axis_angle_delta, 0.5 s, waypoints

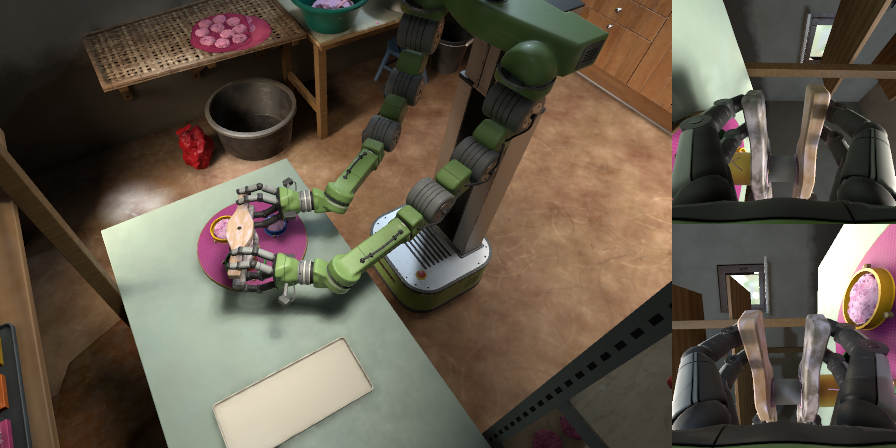R 767 -3 145, 93 -36 1, 1 0 -100, 77, tips 19 -45 147, 18 48 147, -18 48 148, -18 -46 147. L 856 168 144, 85 -53 0, 0 -1 100, 77, tips 19 46 147, 18 -47 147, -18 -46 147, -18 47 147. Base. Camera 921 764 1071, -30 -52 -80, -87 49 0

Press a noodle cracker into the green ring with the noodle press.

right position: 0.0 -0.3 -0.2; rotation: 0.84 0.07 -0.54 0.6; gripper: 8.2; thumb: 0.0 -0.2 0.0; index: 0.0 0.2 0.0; middle: 0.0 0.2 0.0; ring: 0.0 -0.3 0.0
left position: 0.1 0.5 -0.3; rotation: -0.60 0.39 0.69 0.3; gripper: 8.2; thumb: 0.0 0.2 0.0; index: 0.0 -0.2 0.0; middle: 0.0 -0.2 0.0; ring: 0.0 0.3 0.0
base: 0.0 0.0 0.0
